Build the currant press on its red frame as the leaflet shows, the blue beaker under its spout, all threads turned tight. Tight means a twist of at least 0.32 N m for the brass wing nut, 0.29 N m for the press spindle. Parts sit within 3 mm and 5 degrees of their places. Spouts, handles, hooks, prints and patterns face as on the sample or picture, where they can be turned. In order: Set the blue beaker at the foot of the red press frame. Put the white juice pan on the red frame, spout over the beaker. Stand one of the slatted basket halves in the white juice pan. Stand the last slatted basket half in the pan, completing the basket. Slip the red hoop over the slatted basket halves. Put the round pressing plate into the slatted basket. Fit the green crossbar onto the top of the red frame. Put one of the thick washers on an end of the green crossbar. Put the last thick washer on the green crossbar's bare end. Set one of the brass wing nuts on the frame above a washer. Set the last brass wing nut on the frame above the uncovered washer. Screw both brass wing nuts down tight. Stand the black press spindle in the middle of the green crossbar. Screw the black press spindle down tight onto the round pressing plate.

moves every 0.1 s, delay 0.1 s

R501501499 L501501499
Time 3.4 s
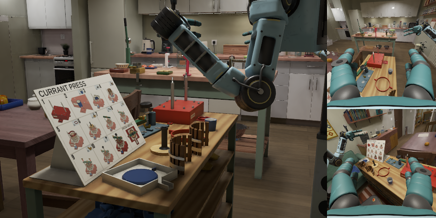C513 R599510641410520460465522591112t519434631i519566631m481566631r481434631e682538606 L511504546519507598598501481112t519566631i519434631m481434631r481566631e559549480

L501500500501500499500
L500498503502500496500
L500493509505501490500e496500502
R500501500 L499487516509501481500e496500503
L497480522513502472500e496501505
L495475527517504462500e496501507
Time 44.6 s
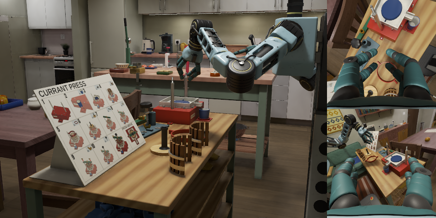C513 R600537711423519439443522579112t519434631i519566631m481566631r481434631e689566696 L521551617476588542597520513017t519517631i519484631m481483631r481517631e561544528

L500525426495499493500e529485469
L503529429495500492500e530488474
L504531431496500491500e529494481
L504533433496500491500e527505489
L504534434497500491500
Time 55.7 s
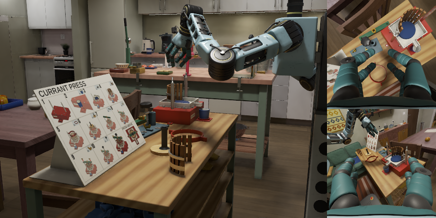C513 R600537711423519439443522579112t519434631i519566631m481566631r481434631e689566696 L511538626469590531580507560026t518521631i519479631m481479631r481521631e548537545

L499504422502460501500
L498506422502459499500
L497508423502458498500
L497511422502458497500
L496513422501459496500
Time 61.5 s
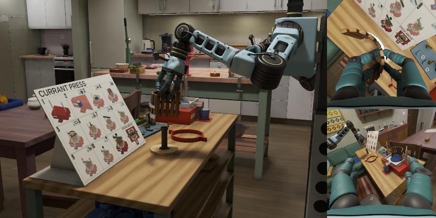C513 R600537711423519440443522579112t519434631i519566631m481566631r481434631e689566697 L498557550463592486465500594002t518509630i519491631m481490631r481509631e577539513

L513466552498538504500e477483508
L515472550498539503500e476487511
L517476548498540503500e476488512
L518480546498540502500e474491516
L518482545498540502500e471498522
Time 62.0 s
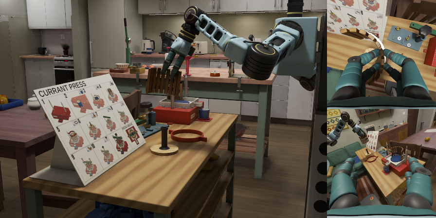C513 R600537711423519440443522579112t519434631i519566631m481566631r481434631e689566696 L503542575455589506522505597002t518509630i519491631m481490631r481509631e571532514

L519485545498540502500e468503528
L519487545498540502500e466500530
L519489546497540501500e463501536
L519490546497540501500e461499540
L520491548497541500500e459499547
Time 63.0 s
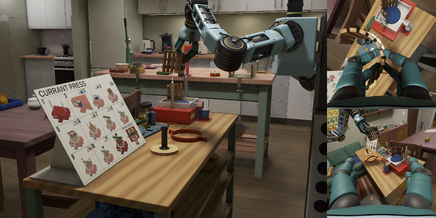C513 R600537711423519440443522579112t519434631i519566631m481566631r481434631e689566696 L521532621484591537599512511002t518509630i519491631m481490631r481509631e551527533

L521511564497538496500
L520517566496537497500
L517527565496534497500
L512537562497531497500
L505550553498527497500
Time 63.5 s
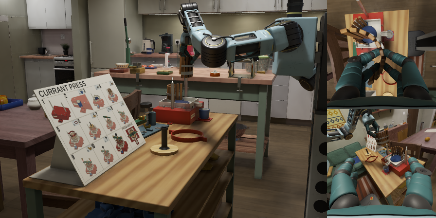C513 R600537711423519440443522579112t519434631i519566631m481566631r481434631e689566696 L530538649510594532589505455002t518509630i519491631m481490631r481509631e541526559

L499558544498523498500
L494563533498520499500
L492562525499517499500
L492552516500512500500
L494539509
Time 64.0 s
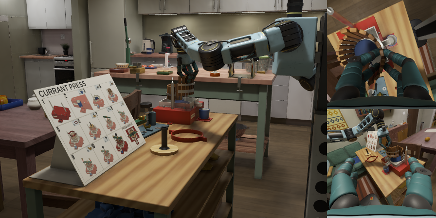C513 R600537711423519440443522579112t519434631i519566631m481566631r481434631e689566696 L529563667524595522570499428002t518509630i519491631m481490631r481509631e543531579

L497523504501502501500
hold
Lt500487494m500523487
hold
hold
L500504498502498500500
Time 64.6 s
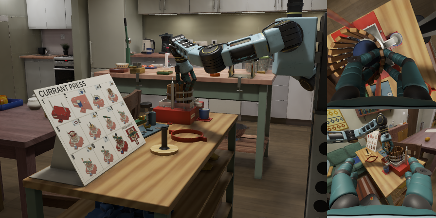C513 R600537711423519439443522579112t519434631i519566631m481566631r481434631e689566696 L528571669524595522567500426002t519509630i519491631m481490631r481509631e544534583

L499507498503496500500
L499510498
L500511498
L501509498
hold
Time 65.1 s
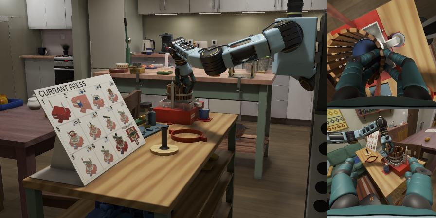C513 R600537711423519439443522579112t519434631i519566631m481566631r481434631e689566696 L527574669523594525570502428002t519509630i519491631m481490631r481509631e545536581

hold
L501503498500500500500
hold
Lt500491496i500517492m500518491r500483491
Lt500497499i500506498m500506498r500494498
L501504498t500501500i500499500m500499500r500501500
Lt500503500i500497500m500497500r500503500
L501502498t500505500i500495500m500495500r500505500
L501492497t500508501i500492500m500493500r500509500
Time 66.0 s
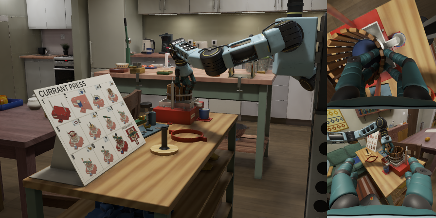C513 R600537711423519439443522579112t519434631i519566631m481566631r481434631e689566696 L527575669522594525570502428006t519511630i519489631m481488631r481511631e545536581

L501478497t500506501e499482519
L502464494500497500500i500496500r500505500
L504456488500494501500r500501500
L506457474501488503500
L507466459503482505500
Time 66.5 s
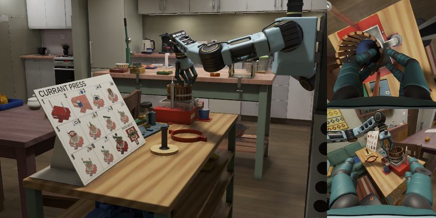C513 R600537711423519439443522579112t519434631i519566631m481566631r481434631e689566696 L528564668521594525572503431020t519518631i519482631m481481631r481519631e543532579

L504484448505476508500
L501501444507472509500
L497515448508469509500
L495524455509468507500
L493528462508466505500
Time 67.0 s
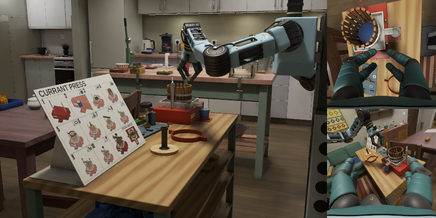C513 R600537711423519439443522579112t519434631i519566631m481566631r481434631e689566696 L528557648497593536591518462020t519518631i519482631m481481631r481518631e545535553

L492531466508465503500
L492531469507465500500
L492531469507464498500e509510492
L493530470506464496500
L494530470505464494500
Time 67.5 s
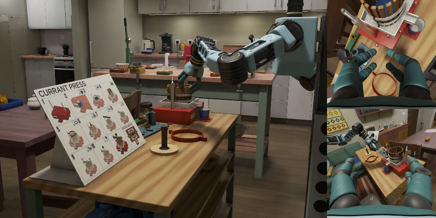C513 R600537711423519439443522579112t519434631i519566631m481566631r481434631e689566696 L524570634472588538596523516020t519518631i519482631m481481631r481518631e555539534

L495530469504464491500
L495530468503464490500
L496530466501465488500
L498531464499466486500
L499533460498468484500
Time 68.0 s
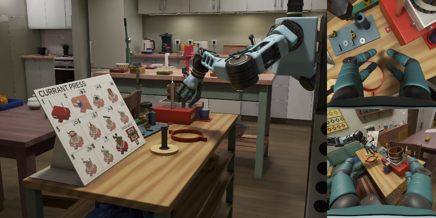C513 R600537711423519439443522579112t519434631i519566631m481566631r481434631e689566696 L521582620465590525574510566020t519518631i519482631m481481631r481518631e561542528

L500534456497469484500
L502535452497472485500e503503499
L504534451497476488500
L504528458498482492500
L504521468499488496500
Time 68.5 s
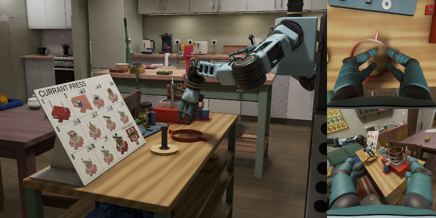C513 R600537711423519439443522579112t519434631i519566631m481566631r481434631e689566696 L522597601479597509538500593020t519518631i519482631m481481631r481518631e565541522

L503512481
L502506491
L501503497500499500500
hold
hold
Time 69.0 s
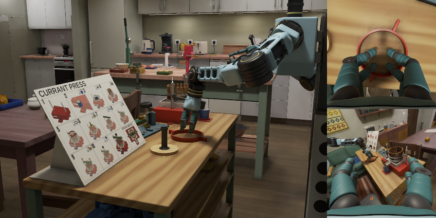C513 R600537711423519439443522579112t519434631i519566631m481566631r481434631e689566696 L523602593481598505527500596020t519518631i519482631m481481631r481518631e568539518

Lt500501500i500499500r500501500
Lt500512503i500488503m500489503r500512503
Lt500537502i500462502m500463502r500538502
Lt500558492i500443493m500442493r500558493
Lt500560481i500437480m500437480r500563480
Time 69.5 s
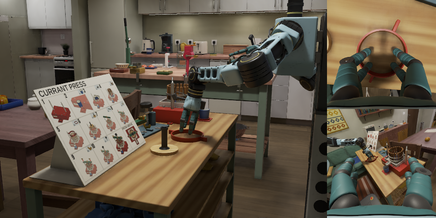C513 R600537711423519439443522579112t519434631i519566631m481566631r481434631e689566696 L523602593481598505527500596064t519542635i519461635m481462635r481539635e568539519

Lt500541479i500454478m500454478r500546478
Lt500521485
hold
hold
L500509499t500493506i500507505m500507505r500493505
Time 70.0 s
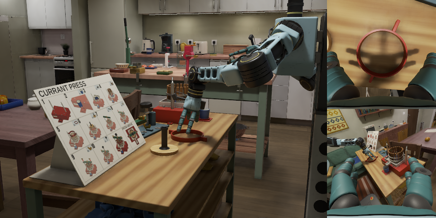C513 R600537711423519439443522579112t519434631i519566631m481566631r481434631e689566696 L523602593481598505527500596112t519594613i519407614m481408615r481594613e568539519

L499516500500501499500t500487509i500513509m500512508r500487509
L499521501t500487508r500487508
L500520500t500495503i500505503m500505503r500495503
L501514499500500500500t500497501i500503501m500503501r500496502
Lt500498501i500502501m500502501
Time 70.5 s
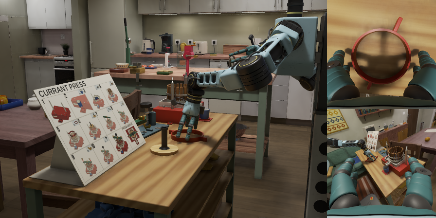C513 R600537711423519440443522579112t519434631i519566631m481566631r481434631e689566696 L522608593482598505528500596112t519582621i519418622m481419622r481582621e568542520

Lt500497502m500503502r500495503
Lt500499501m500501501r500499501
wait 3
L501502498
L502503498
hold
hold
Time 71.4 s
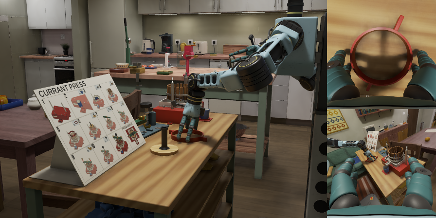C513 R600537711423519439443522579112t519434631i519566631m481566631r481434631e689566696 L522609593481598505528500596112t519580623i519420623m481420623r481580623e568542520

hold
Lt500494504i500506504m500507504r500493504
hold
Lt500494504i500506504m500506504r500494504
Lt500494503i500506503m500505503r500495503
Lt500494504i500506504m500499500r500496503
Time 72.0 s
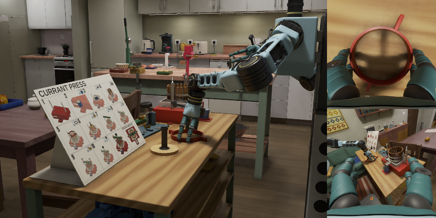C513 R600537711423519439443522579112t519434631i519566631m481566631r481434631e689566696 L523609593481598505528500596112t519574627i519425626m481426626r481575626e568542520

Lt500499500i500506503r500500499
Lt500496501m500508503r500494502
Lt500490503i500516505m500520507r500484506
Lt500483506i500526507m500528508r500473508
Lt500482506i500527507m500527508r500472508
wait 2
L500496501
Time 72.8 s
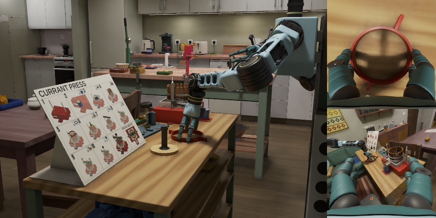C513 R600537711423519439443522579112t519434631i519566631m481566631r481434631e689566696 L523609593481598505528500596112t519570628i519429628m481428627r481571628e568542520

L500487505
L501471519500503501500
L503459533501507502500
L507450544501511503500
L510447548502515504500e469510543
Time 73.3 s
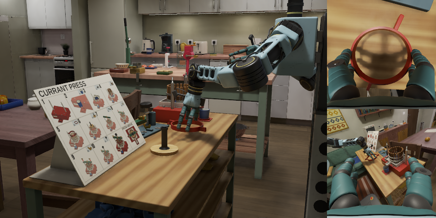C513 R600537711423519440443522579112t519434631i519566631m481566631r481434631e689566696 L523597602480598507532500595112t519570628i519429628m481428628r481571628e566543523

L512447549502520505500
L514448549503524506500
L515450550502528505500
L515451551502532504500
L515452553501534503500
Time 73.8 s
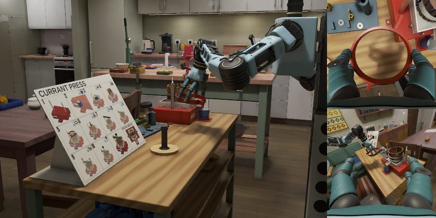C513 R600537711423519440443522579112t519434631i519566631m481566631r481434631e689566696 L529573625476596517563502578112t519570628i519429628m481428628r481571628e556544536

L515453555500536502500e467482575
L514456557498535500500e468468578
L513459559497533499500e472456580
L508467561497529498500e481454582
L502478561496525497500e492460584
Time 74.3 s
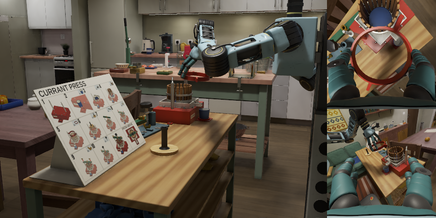C513 R600537711423519440443522579112t519434631i519566631m481566631r481434631e689566696 L535553652487596524594505534112t519570628i519429628m481428628r481571628e543535560

L489499556496520496500
L476518549497516497500
L464534538498512497500
L459541528499509498500
L464538517499505499500
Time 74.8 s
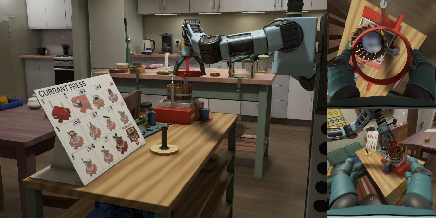C513 R600537711423519440443522579112t519434631i519566631m481566631r481434631e689566696 L527556675499598519600500506112t519570628i519429628m481428628r481571628e542525585

L473530509
L485517503
hold
L498504496
hold
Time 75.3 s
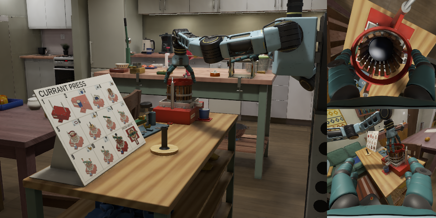C513 R600537711423519440443522579112t519434631i519566631m481566631r481434631e689566696 L518565680500598518600500503112t519570628i519429628m481428628r481571628e545525594

hold
L501507497501499500500
L501513496
L501520496501500500500
L501523497
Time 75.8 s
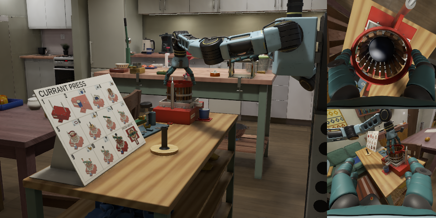C513 R600537711423519439443522579112t519434631i519566631m481566631r481434631e689566696 L518568679499598519600500504112t519570628i519429628m481428628r481571628e545526593

L501521497501500500500
L501517497
L501511497
Lt499482505m501526507r501474507
hold
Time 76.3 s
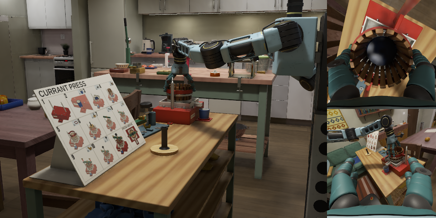C513 R600537711423519439443522579112t519434631i519566631m481566631r481434631e689566696 L518575679499598520600500503112t519570628i519429628m481428628r481571628e546530592

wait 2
L501502497t499487505i501519506m501519507r501480507
L501500497t500496502i500506503m500506503r500494503
L501491497t500501499i500499499m500499499r500501499
L500480496t500503498i500497498m500497498r500503498
L495469490500498500500t500504497i500496497m500496497r500504497
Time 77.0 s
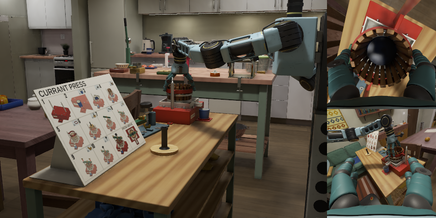C513 R600537711423519439443522579112t519434631i519566631m481566631r481434631e689566696 L518574679499598520600500503112t519571627i519427627m481426627r481573627e546530592

L489464482500497501500i500495497e499474510
L479464467501494502500t500504498i500495497m500497498r500503498e494476497
L472466453502491504500r500503499
L471472440503488505500t500503499m500498499r500502499
L475478433504486507500
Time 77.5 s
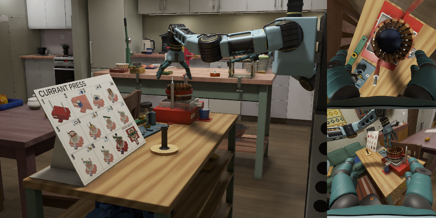C513 R600537711423519439443522579112t519434631i519566631m481566631r481434631e689566696 L509558667494598521599504512112t519577624i519422624m481423624r481577624e542524584

L480486428504483508500t500501499
L482491426505481509500
L482498426505478509500
L480503427505476509500e510502454
L476509428505474508500e513501458
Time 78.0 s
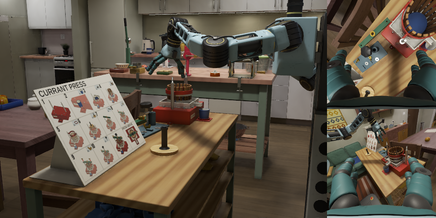C513 R600537711423519439443522579112t519434631i519566631m481566631r481434631e689566696 L500552636474594524590515540112t519578623i519422624m481422624r481578624e542526554

L472513430506473508500e514501465
L469518433506472507500e514502472
L467523436506472505500
L465527439506473503500
L464531441507474502500
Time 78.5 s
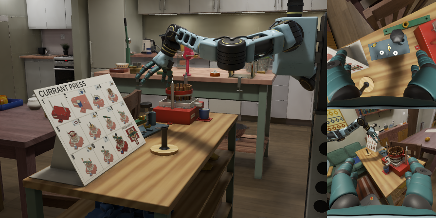C513 R600537711423519439443522579112t519434631i519566631m481566631r481434631e689566696 L486558606455588517564518575112t519578623i519422624m481422624r481578624e552527532

L467535441507475501500
L473537440506477499500
L486538439506479498500
L500537437506482497500
L519532438505484496500
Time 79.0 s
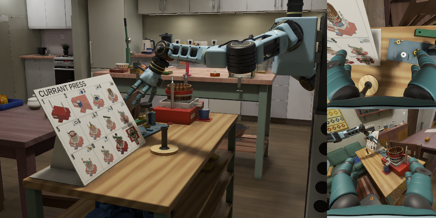C513 R600537711423519439443522579112t519434631i519566631m481566631r481434631e689566696 L474573580451587508532509594112t519578623i519422624m481422624r481578624e558529524

L534524441505487496500
L542516448504489497500
L544511457504491498500
L540507467503493498500
L533505475502495498500
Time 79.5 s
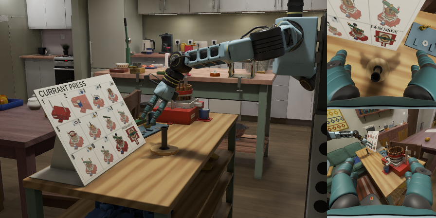C513 R600537711423519439443522579112t519434631i519566631m481566631r481434631e689566696 L489581556452588505513502599112t519578623i519422624m481422624r481578624e574519509

L520504485
L509503493501499499500
hold
hold
hold
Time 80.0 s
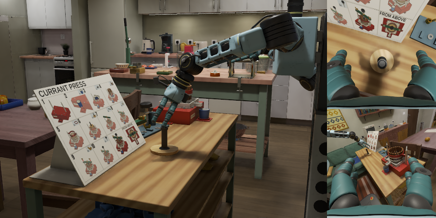C513 R600537711423519439443522579112t519434631i519566631m481566631r481434631e689566696 L496582551453588504510500600112t519578623i519422624m481421624r481578624e581510505

hold
Le499505500
Re499500505 L499502498
Re499498505 Le500508500
hold
hold
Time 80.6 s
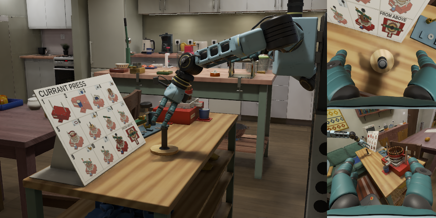C513 R600537711423519439443522579112t519434631i519566631m481566631r481434631e689566697 L495582551453588504510500600112t519578623i519422624m481421624r481578624e581511505

Re497500505 Le499507500
hold
hold
Le498503501
hold
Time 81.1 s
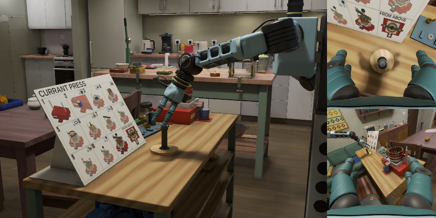C513 R600537711423519439443522579112t519434631i519566631m481566631r481434631e689566697 L495582551453588504510500600112t519578623i519422624m481421624r481578624e582513505

L500502499e498502501
Re498500504 Le500508500
hold
Re498499503 Le500511501
hold
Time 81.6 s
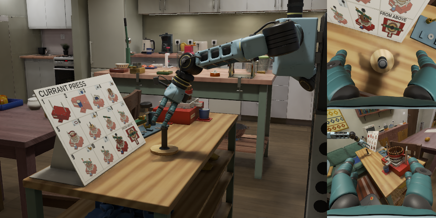C513 R600537711423519439443522579112t519434631i519566631m481566631r481434631e689567697 L496582551453588504510500600112t519578623i519422624m481421624r481578624e582515504

Re498499503 Le499508501
hold
hold
hold
hold
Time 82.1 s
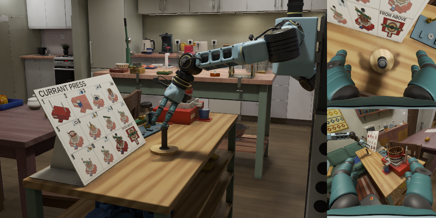C513 R600537711423519440443522579112t519434631i519566631m481566631r481434631e688567696 L496582551453588504510500600112t519578623i519422624m481421624r481578624e583520504

L499510500t500499501i500503502m500503502r500498502
L498519501500501499500t500490507i500513507m500513507r500488507
L498525501t500489507r500488507
L499524500t500488506i500512505m500512505r500487505
L499516500t500487503i500510503m500510503r500488503
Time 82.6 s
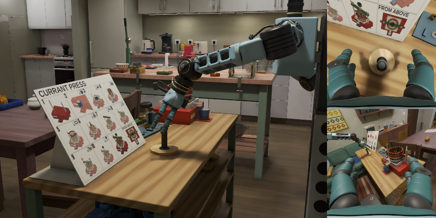C513 R600537711423519440443522579112t519434631i519566631m481566631r481434631e688567696 L495588551453588504511501599112t519569629i519432629m481432629r481569629e581518505

Lt500489501i500514501m500514501r500489501
L500503499t500488500i500513500m500514500r500487500
L500502499t500489500i500512500m500512500r500488500
Lt500488500i500512500m500512500r500488500
Lt500488500i500512500m500513500r500488500
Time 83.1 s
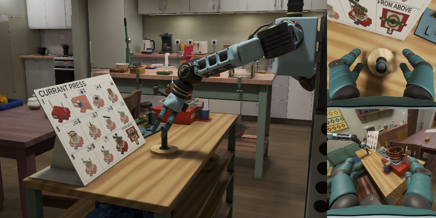C513 R600537711423519439443522579112t519434631i519566631m481566631r481434631e688567696 L495590552453588504511501599086t519551631i519449631m481449631r481551631e579517506

Lt500489500i500512500m500513500r500488500
Lt500495500i500505500m500505500r500495500
Lt500495500i500505500m500505500r500495500
Lt500495500i500505500m500505500r500495500
hold
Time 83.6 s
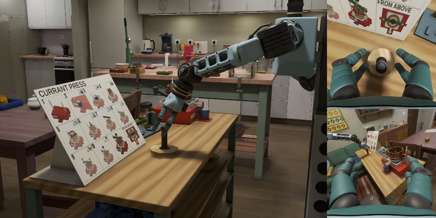C513 R600537711423519439443522579112t519434631i519566631m481566631r481434631e688567696 L495590552453588504511501599062t519538631i519461631m481461631r481540631e579516506

Lt500495500i500505500m500505500r500495500
Lt500495500i500505500m500505500r500495500
Lt500495500i500505500m500505500r500495500
Lt500495500i500505500m500505500r500495500
Lt500495500i500505500m500505500r500495500
